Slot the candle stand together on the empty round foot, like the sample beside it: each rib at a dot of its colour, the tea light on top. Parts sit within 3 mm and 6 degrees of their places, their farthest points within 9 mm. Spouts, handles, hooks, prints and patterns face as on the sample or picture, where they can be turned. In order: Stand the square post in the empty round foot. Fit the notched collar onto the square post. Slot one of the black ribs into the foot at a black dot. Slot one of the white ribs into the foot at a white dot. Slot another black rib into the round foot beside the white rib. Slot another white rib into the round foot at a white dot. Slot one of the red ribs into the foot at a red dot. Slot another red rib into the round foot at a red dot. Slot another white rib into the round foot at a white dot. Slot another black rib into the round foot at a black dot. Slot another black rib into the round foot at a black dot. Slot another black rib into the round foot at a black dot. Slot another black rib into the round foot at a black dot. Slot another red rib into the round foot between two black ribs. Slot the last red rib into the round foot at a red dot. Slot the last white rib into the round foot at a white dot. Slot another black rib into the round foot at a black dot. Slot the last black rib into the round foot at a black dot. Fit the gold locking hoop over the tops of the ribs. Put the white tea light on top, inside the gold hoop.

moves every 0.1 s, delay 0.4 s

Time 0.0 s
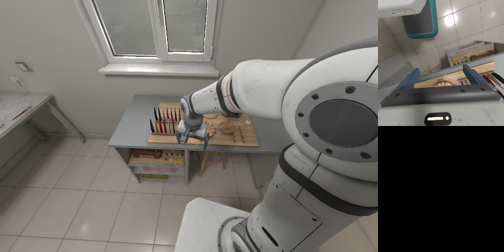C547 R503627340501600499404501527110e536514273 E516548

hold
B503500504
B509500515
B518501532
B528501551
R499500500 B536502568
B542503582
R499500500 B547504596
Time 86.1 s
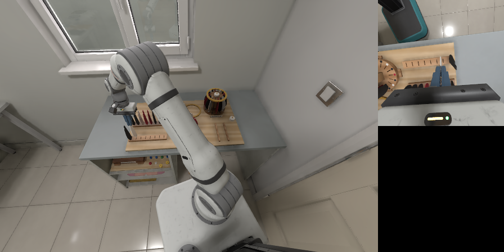C551 R419644370501598481400501498002e474538326 E480552

R555501494505521498500
R555501494504521498500
R554501495504520499500
R552503500504518499500
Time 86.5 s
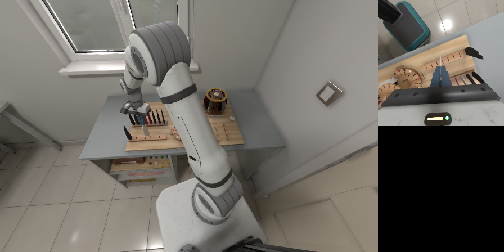C551 R439642368500599487403503525002e487527320 E480552

R549506505503515499500
R538509512502510499500
R525510515
R512507511
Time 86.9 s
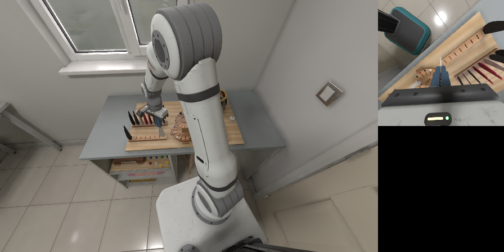C551 R462643366498600494415502553002e499520313 E480552

hold
hold
R499499499500500500500
hold
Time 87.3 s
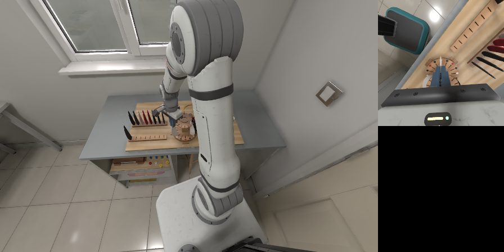C551 R478646369498600497425501566002e505519314 E480552

hold
hold
R503503502
R505506504
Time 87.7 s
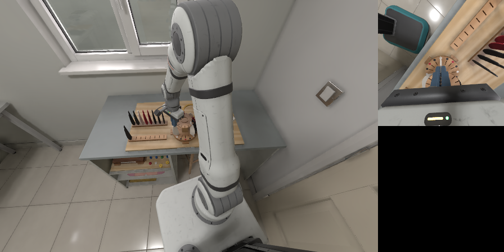C551 R479647370499600497424501566002e506520315 E480552

R504509503
R501509501
R500506500
hold
R500502500
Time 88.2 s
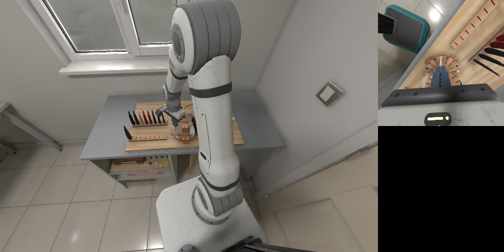C551 R480648371498600497424501565002e506520317 E480552

hold
hold
R500501500
R501500501499500501500
R502500502498500502500
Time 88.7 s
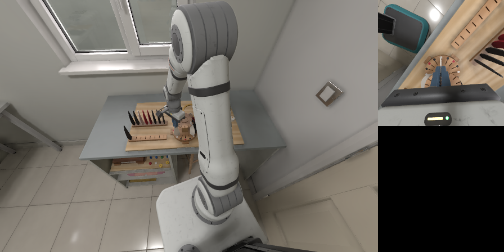C551 R480650372499600497424501566002e505521318 E480552

R503500503497500502500
R502500503498500502500
R502500502498500501500
hold
hold
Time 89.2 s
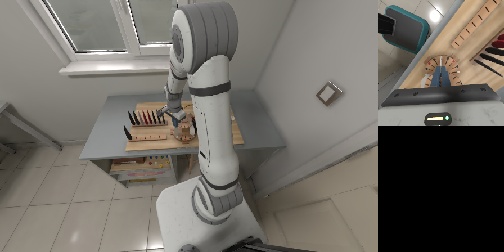C551 R481650372497600495424501565002e506521319 E480552

hold
R502502503498500502500
R505504505495500504500
R506508506494500505500
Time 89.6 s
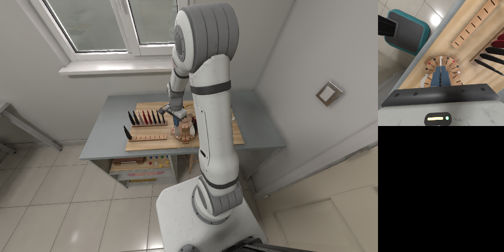C551 R481650373495600492424501565002e506522320 E480552

R506511506495500504500
R504510504497500502500
R502508502
hold
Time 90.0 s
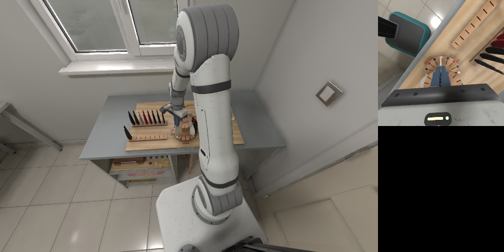C551 R482650374492599489424501565002e507523323 E480552

hold
R500503500
R500501500
hold
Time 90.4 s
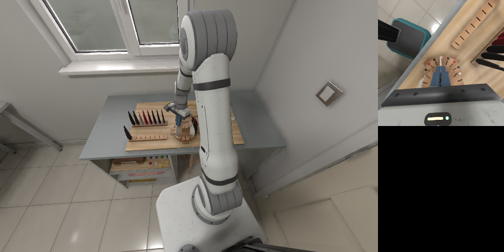C551 R483652375487598484424501565002e508525327 E480552

hold
R501501500501500500510
R501501500501500500507
hold
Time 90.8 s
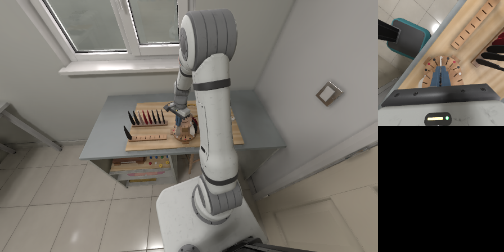C551 R483652375487598484424501565002e508525327 E480552

hold
hold
hold
hold
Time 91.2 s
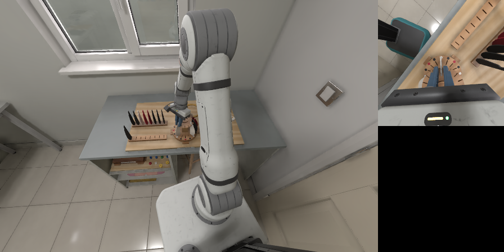C551 R484652375487598484424500565012e508525326 E480552

hold
R500486500
R497474500500499500500
R483472499500495500500
R466479498500490500500
R452489498500487499500
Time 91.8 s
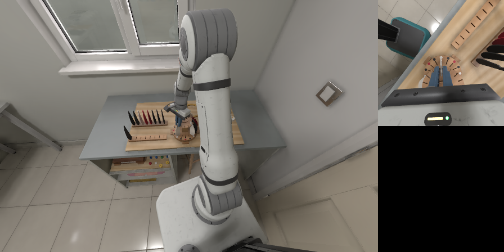C551 R484652375487598485424501565008e508525326 E480552

R446496496501485499511
R443500495501483500500
R443501496500483501500
R443500496500484501500
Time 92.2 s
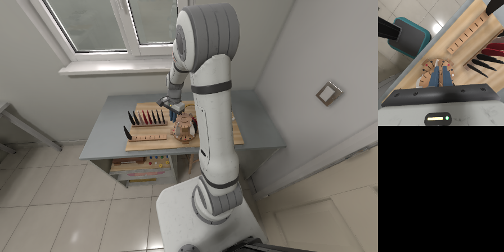C551 R474642375489598484418501558008e507522321 E480552

R443500497500484501500
R443500496500483501500
R444501496499483500500
R444501496499484500500
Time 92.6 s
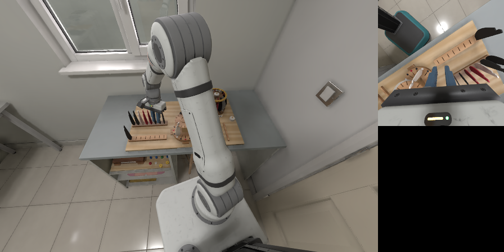C551 R451642373494598483407501537019e495525322 E480552

R445501496499484501500
R450503496500486501500
R459507497500488501500
R474515498500492501500
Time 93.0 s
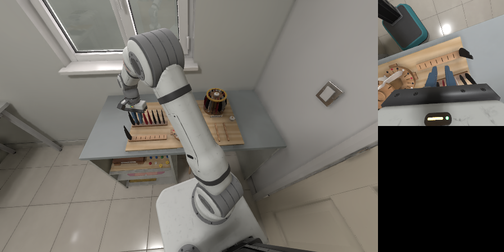C551 R428642372499598481401501514019e482532325 E480552

R487523500
R498525500
R503523500
R504514500500500500500
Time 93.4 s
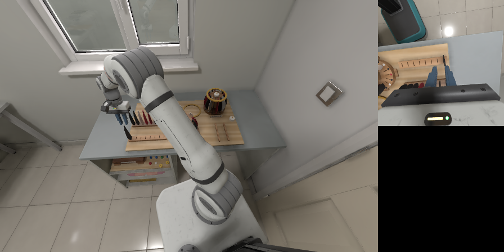C551 R408644370502598480400501494019e469542327 E480552

hold
R500500500
R500500500500500500481
R500500500
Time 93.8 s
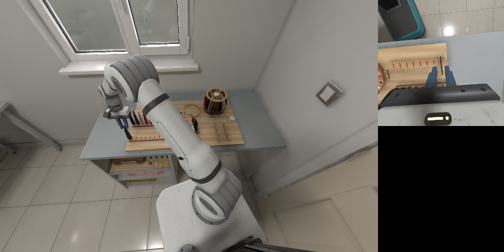C551 R407653370502598480400500493019e465547329 E480552

hold
hold
hold
hold
hold
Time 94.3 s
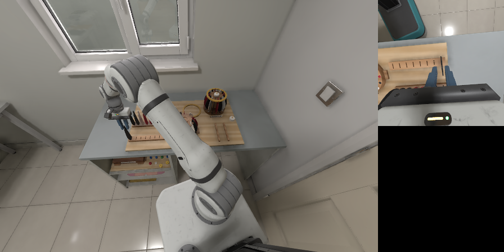C551 R407654370502598480400500493017e465548330 E480552

hold
R500489500
R501478500500499500500
R508468502500496501500
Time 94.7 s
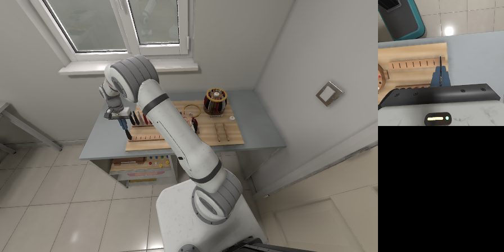C551 R407654370502598480400500493002e465548330 E480552

R517465504501492502500
R532468509502485503500
R544474511503479504500
R551479514503476504500
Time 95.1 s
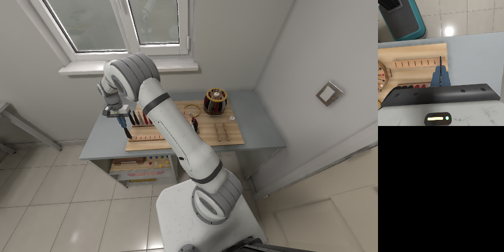C551 R408648370502598480400500492002e466546329 E480552

R552481514503476503500
R551482513504476503500
R551481513504475503500
R552481514504475502500
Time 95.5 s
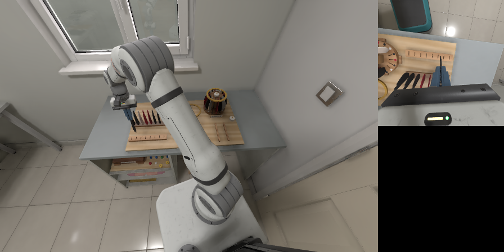C551 R422636374501599484405495469002e476536325 E480552

R552481514503475502500
R551481514503475502500
R551481514504475501500
R552481514504475501500
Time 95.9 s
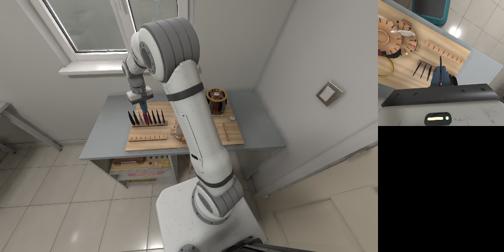C551 R443628380500599489422493437002e490527321 E480552

R552481514504475501500
R552483514503474501500
R552484514503474500500
R553487514503473499500
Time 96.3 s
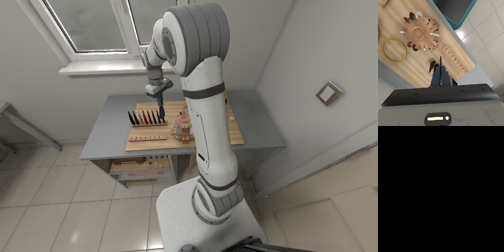C551 R465621386500600494450495414002e501521317 E480552

R554490513503472499500
R555494513502470498500
R554499513501470498500
R547512511500471498500
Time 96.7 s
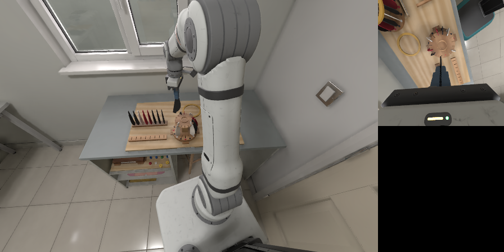C551 R487614391500600498484498401002e511518312 E480552

R538527508500475498500
R518542502500484498500
R501551497500493499500
R490554493
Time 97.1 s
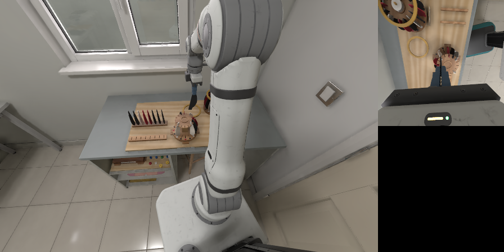C551 R509612397501600500526500403002e518517312 E480552

R488551493
R489542494
R492531495
R495517497
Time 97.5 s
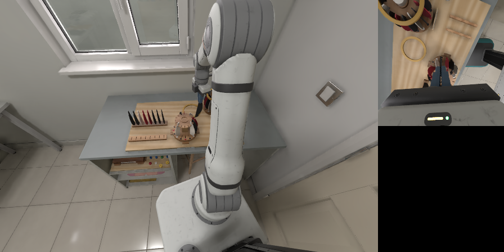C551 R515630397503600500545499411002e520520319 E480552

hold
R500500500
hold
hold
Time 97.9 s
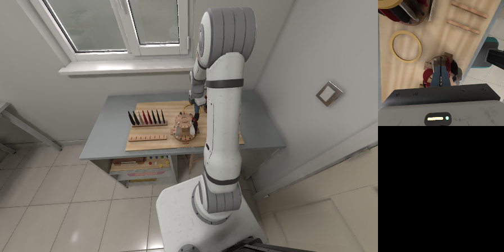C551 R511646395503600500545499411002e517524327 E480552

R497502499
R495505498
R496508498
R499509499
R500506499
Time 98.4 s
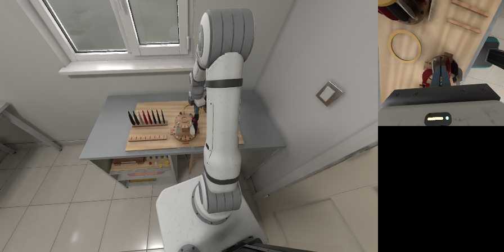C551 R511647395503600500545499411002e517524328 E480552

hold
hold
hold
hold
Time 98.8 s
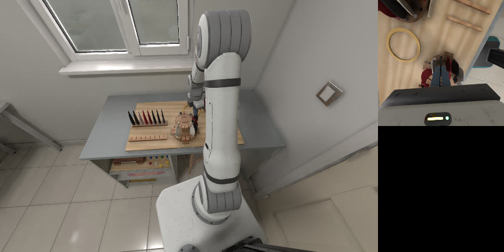C551 R509650394503600500545499411002e516525330 E480552

R499501500
R499500499501500499500
R497500499501500498500
R497500498502500497500
R497500498501500497500
R497500499501500498500
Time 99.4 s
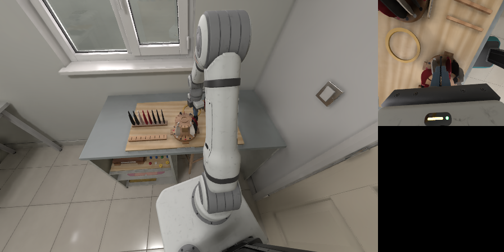C551 R509650394503600500545499411002e516525330 E480552

hold
hold
hold
R497502498501500498500
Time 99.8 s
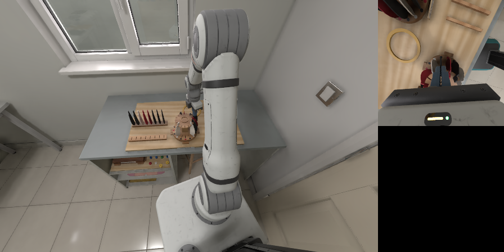C551 R508650394507600503545499410002e514525329 E480552

R494504497503500495500
R493508496504500494500
R493511496503500494500
R495511497
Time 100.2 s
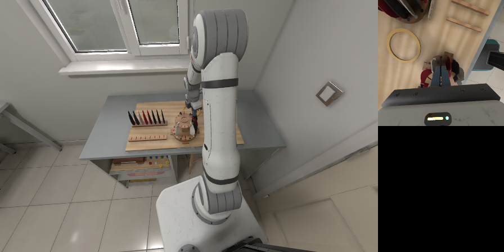C551 R508650393508600503545499410002e514525328 E480552

R498508498
R500506499500500501500
hold
R499503499
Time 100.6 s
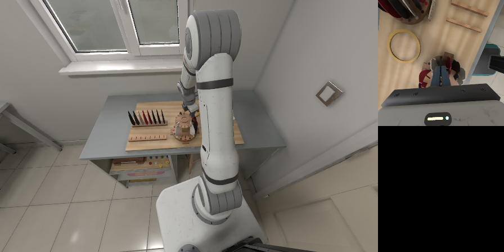C551 R505652392518598508545499411002e510525328 E480552

R499501499
R500500499
hold
hold
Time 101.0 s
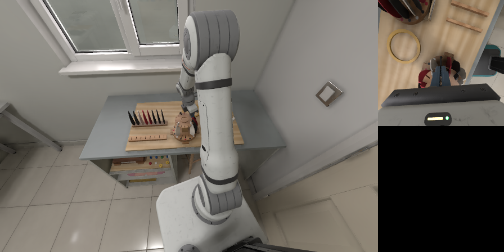C551 R505652392518598508545500410002e510525329 E480552

hold
R499500500499500501510
R499500500499500501507
hold
R500500500500500500500
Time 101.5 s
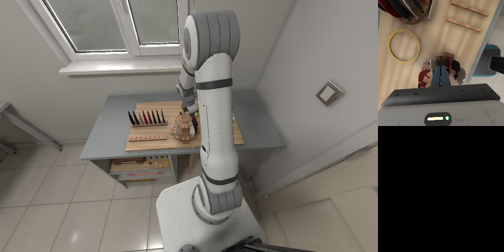C551 R505652392518598508545500410002e510525328 E480552

hold
hold
hold
hold
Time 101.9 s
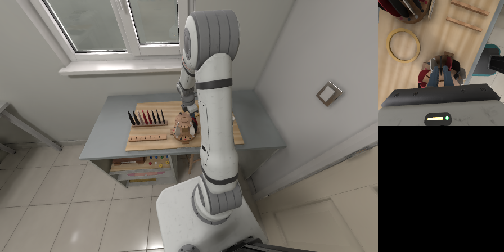C551 R505652392517598508545499410008e510525328 E480552

R500487500
R498474500500502500500
R488471503501514502500
R476479506501528504500
R466490509500539505500
R461497510499545505513
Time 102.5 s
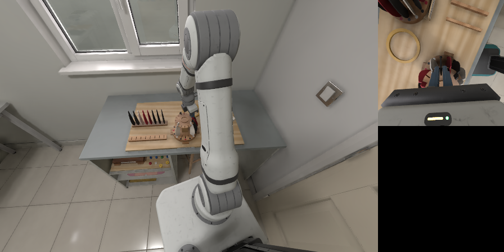C551 R505651392517598508545499411008e510525327 E480552

R459500510499548504500
R459501510499549503500
R459501510498548502500
R459501510497548502500
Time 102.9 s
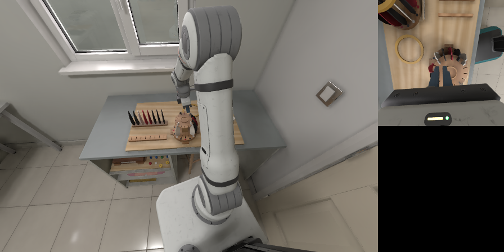C551 R497642394515599503511502401008e508524325 E480552

R459500510497548500500
R460501510496548498500
R464504509496543498500
R469509508496537498500
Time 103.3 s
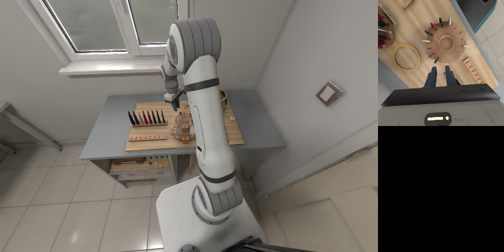C551 R479642398510599493445500416021e501530332 E480552

R480516505497525498500
R489522502499514499500
R496525500
R500523500500501500479
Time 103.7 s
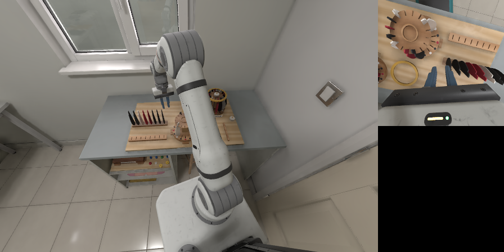C551 R463642402504599483405499468021e494538340 E480552

R501515500
hold
hold
hold
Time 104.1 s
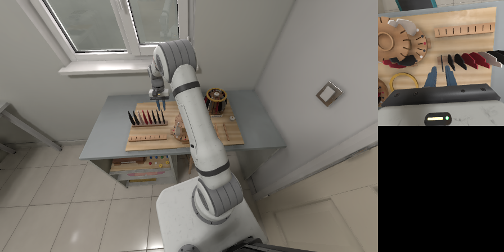C551 R457650404502598480400500493021e490544345 E480552

hold
hold
hold
R501489500
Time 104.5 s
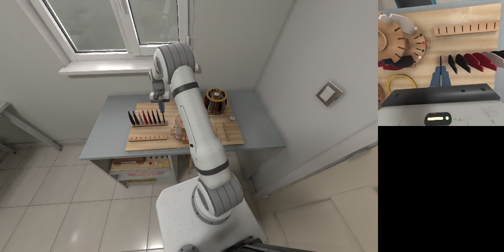C551 R457654404502598480400500492002e489546346 E480552

R501478499
R505465496501499501500
R510458492502498501500
R518456484504496501500
R526458477506495501500
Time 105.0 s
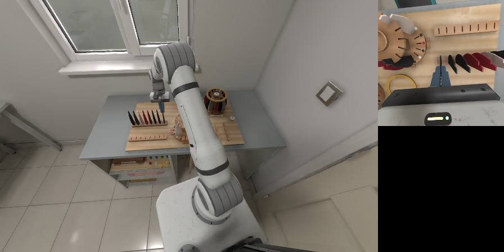C551 R457653404502598480400500492002e490545346 E480552

R530459474507494501500
R532459473507494501500
R532463472506493500500
R534466469505493500500
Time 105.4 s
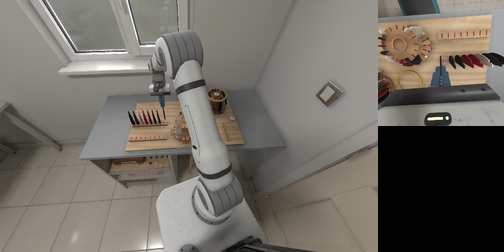C551 R461637400501599483401499489002e495535337 E480552

R537472467504492500500
R540479465502491499500
R542487463499490498500
R541495462497489498500
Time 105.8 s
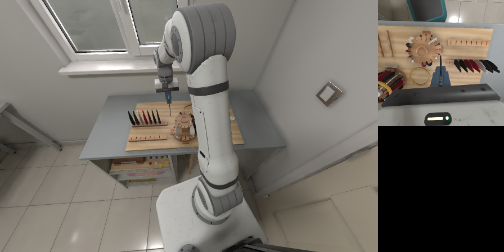C551 R474621389500600494402499480002e506520317 E480552

R539510465497489498500
R534525471497490499500
R520540487497494499500
R505550502
